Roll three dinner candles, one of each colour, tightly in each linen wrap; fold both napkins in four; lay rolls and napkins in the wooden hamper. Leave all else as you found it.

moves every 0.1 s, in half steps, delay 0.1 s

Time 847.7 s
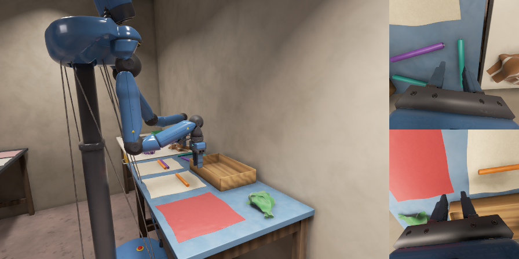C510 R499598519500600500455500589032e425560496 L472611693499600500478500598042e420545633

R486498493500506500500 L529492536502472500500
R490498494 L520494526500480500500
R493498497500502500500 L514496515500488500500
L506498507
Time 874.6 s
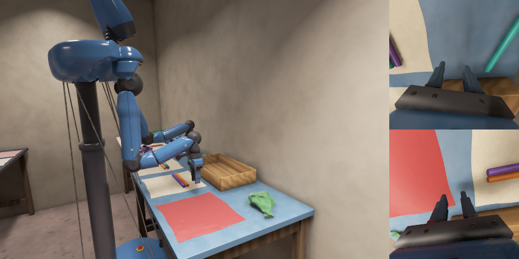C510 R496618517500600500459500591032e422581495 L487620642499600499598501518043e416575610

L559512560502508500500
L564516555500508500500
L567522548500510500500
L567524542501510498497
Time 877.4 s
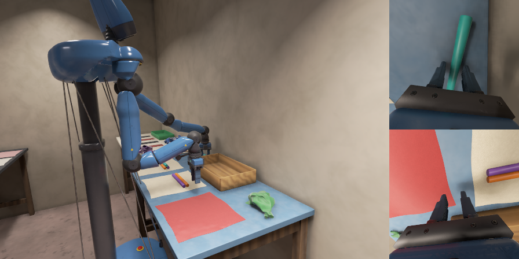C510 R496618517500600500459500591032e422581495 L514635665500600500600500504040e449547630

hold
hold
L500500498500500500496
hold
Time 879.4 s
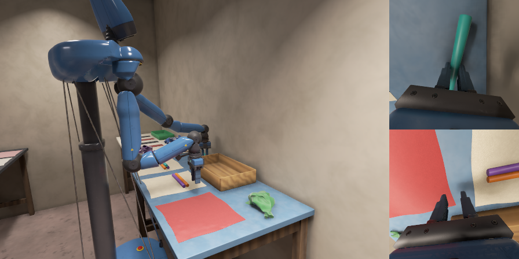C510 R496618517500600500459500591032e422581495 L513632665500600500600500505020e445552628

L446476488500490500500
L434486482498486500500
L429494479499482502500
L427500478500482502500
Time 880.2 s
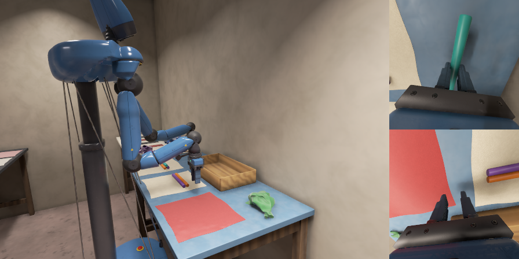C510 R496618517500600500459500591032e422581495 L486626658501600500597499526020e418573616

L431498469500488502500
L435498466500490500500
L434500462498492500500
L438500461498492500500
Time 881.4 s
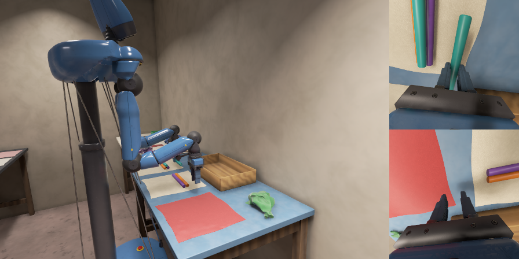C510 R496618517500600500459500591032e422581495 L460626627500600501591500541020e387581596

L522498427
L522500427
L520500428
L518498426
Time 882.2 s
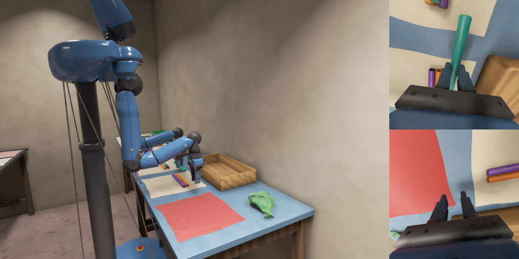C510 R496618517500600500459500591032e422581495 L468625595500600501591500542020e389581596

L507500424
L505498425
L506500427
L506504429
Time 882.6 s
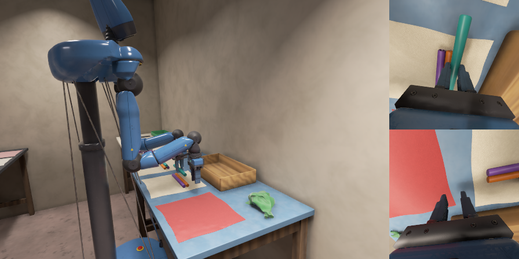C510 R496618517500600500459500591032e422581495 L469625578500600501591500542020e392581595

L505508435
L505512450
L502516467
L500514482
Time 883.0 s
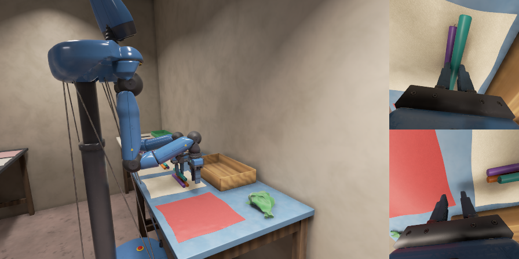C510 R496618517500600500459500591032e422581495 L470627565500600501591500542020e396580592

L501510494
L500506500
hold
hold
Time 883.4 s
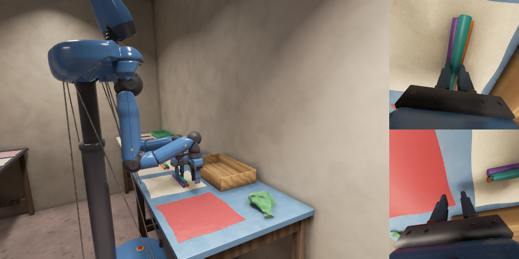C510 R496618517500600500459500591032e422581495 L470630562500600500591500542020e397580592

hold
L500498500500500500490
hold
L500500500500500500510
L500500500500500500504
L500498500500500500510
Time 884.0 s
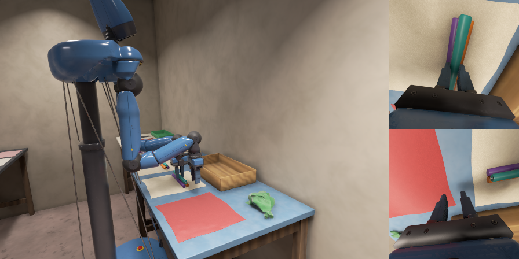C510 R496618517500600500459500591032e422581495 L470630562500600500591500542020e397580592

hold
hold
hold
hold
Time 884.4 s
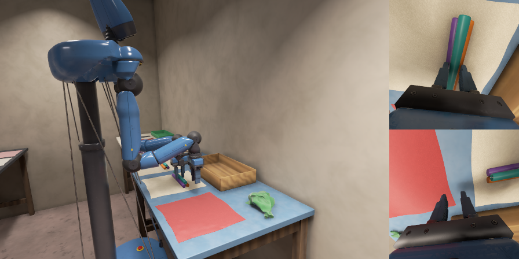C510 R496618517500600500459500591032e422581495 L470630562500600500591500542025e397580592

hold
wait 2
R500496500 L498496500
R500484500e500484500 L498484500e498484500
R500468500e500466500 L500468500e498466500
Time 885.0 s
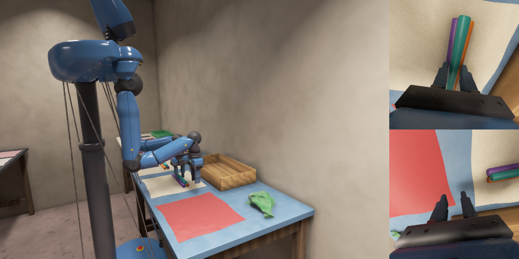C510 R496618517500600500459500591032e422581495 L470629562500600500591500542030e397580592

R500454500e500458500 L500456498e500458500
R498450500e502460500 L500450498e500460500
R498452500e502460500 L500452500e500460500
R500458500e500460500 L500458500e500460500
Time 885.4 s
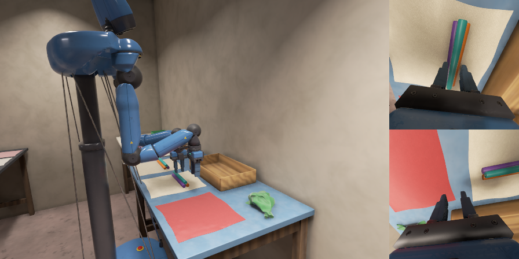C510 R496608517500600500459500591032e422573495 L470620562500600500591500542030e397572592

R502462500e500460500 L500462500e498460500
R500462500e500460500 L500462500e498460500
R500464500e498460499 L500466500e498460500
R500478500e496464499 L500478500e498466500
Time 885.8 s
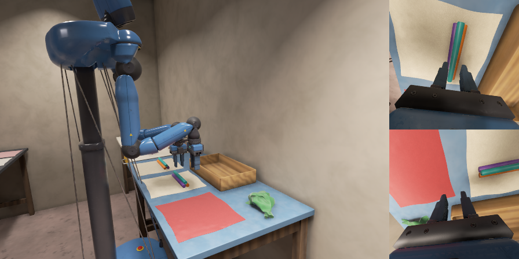C510 R496598517500600500459500591032e423564495 L470610562500600500591500542030e397563592

hold
hold
hold
hold
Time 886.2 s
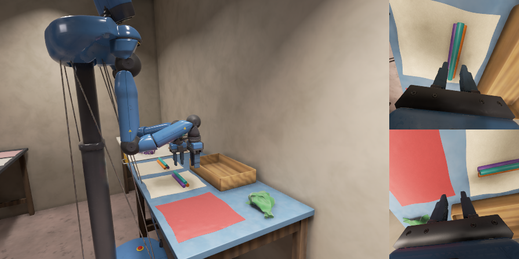C510 R496597517500600500459500591032e422559495 L470609562500600500591500542030e397559592

hold
L500498500 B499503500
B496511500
B492522500
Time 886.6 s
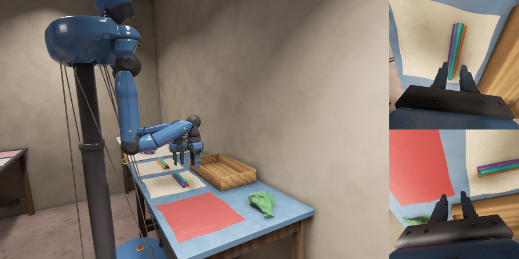C510 R495597518500600500459500591032e422559495 L470609563500600500591500542030e396559592

B489531500
R492494508 B489533500
B490529499
B493519499
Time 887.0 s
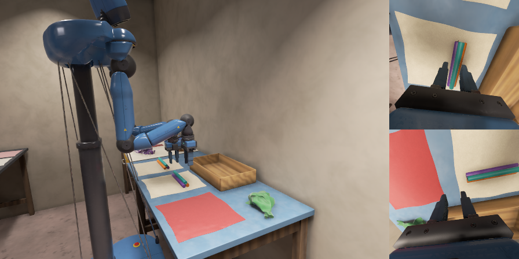C510 R486596529500600500459500591032e414559504 L460609574500600500591500542030e388559601

hold
B500500500
B500500500
B500502500
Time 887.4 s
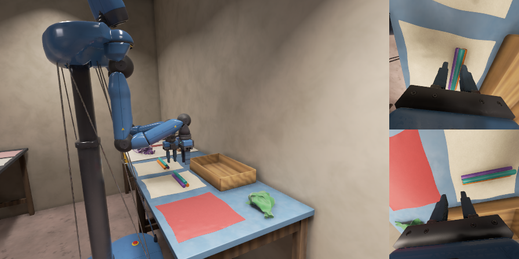C510 R484597530500600500459500591032e410559508 L458609575500600500591500541030e385559605

B499503500
B498505501
B498506501
B498506500
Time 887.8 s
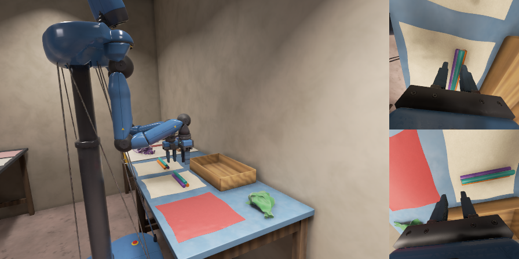C510 R482597533500600500459500591032e409559509 L457609578500600500591500542030e384559606

B498506499
B498506499
B498507500
B497508500
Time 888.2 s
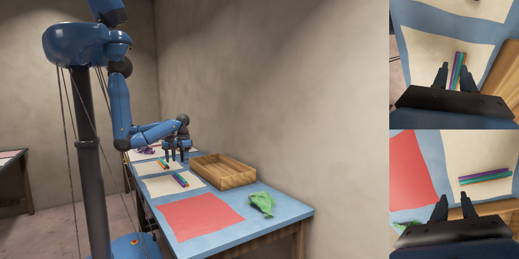C510 R481597534500600500459500591032e407559511 L456609579500600500591500541030e382559609

B497509500
B497509500
B496510500
B496510500
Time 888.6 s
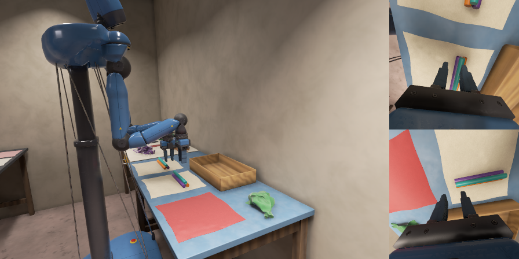C510 R478597537500600500459500591032e405559514 L453609582500600500591500541030e380559612

B497509500
B497509500
B496510500
B496511500
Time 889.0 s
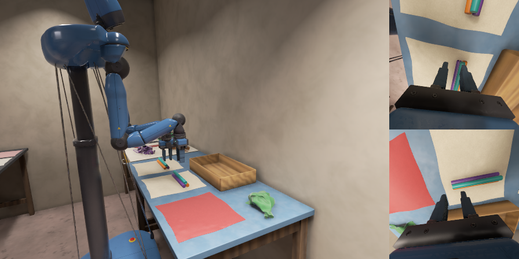C510 R475597540500600500459500591032e402559518 L450609585500600500591500541030e377559615

B497510500
B497510500
B497509500
B497509500
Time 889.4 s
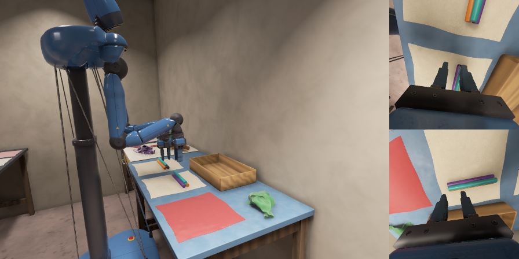C510 R472597544500600500459500591032e399559521 L446609589500600500591500541030e373559618

B497509500
B497509500
B497508500
B497507500
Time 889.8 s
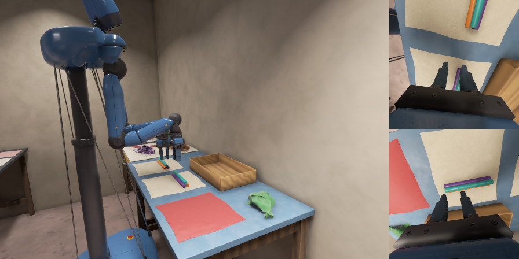C510 R469597547500600500459500591032e396559524 L444609592500600500591500541030e371559622

B497506500
B498506500
B499505499
B499504499
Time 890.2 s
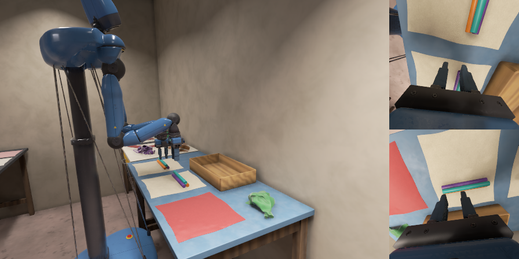C510 R467597549500600500459500591032e394559527 L442609594500600500591500541030e369559624

B499503500
B499503501
hold
hold
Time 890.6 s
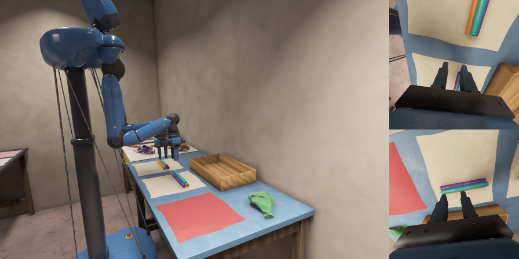C510 R466597551500600500459500591032e393559528 L441609596500600500591500541030e368559625

hold
hold
hold
hold
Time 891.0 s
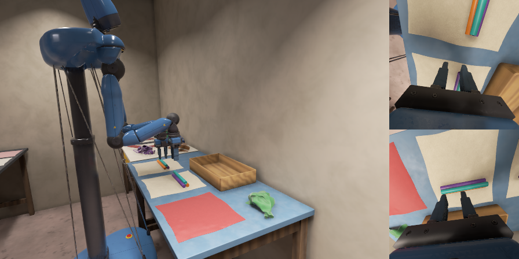C510 R466597551500600500459500591032e393559528 L441609596500600500591500541030e368559625

hold
hold
hold
hold
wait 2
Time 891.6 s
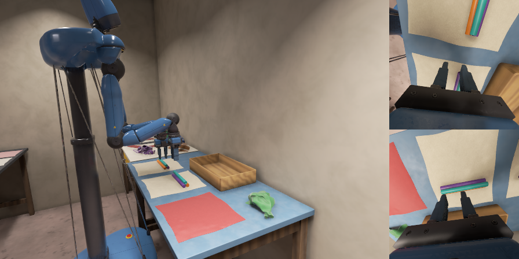C510 R466597551500600500459500591032e393559528 L441609596500600500591500541030e368559625

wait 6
L500500502
R498502509 L498500509500496500500
R496504519 L496500519500490500500
R495506532 L495502538500482500500
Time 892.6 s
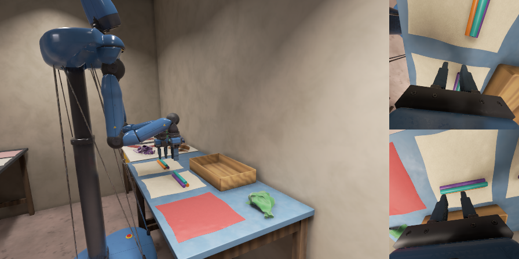C510 R466597552500600500459500591032e393559528 L441609597500600500590500543030e367559625

R494510546 L494504555500476500500
R491514560 L492506570500470500500
R491516568 L490506578500464500500
R490516570 L490506582500462500500
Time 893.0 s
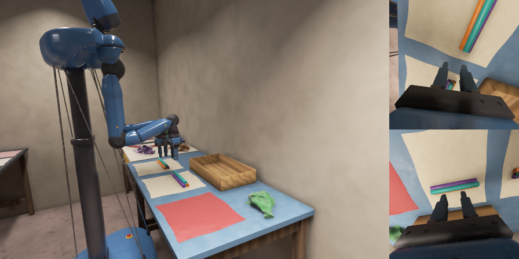C510 R464600563500600500459500591032e394559528 L439610610500600500580501561030e363559628

R490516570 L492504582502464500500
R490516570 L490504580502464500500
R490516570 L490504580502462500500
R492516570 L490506582502462500500
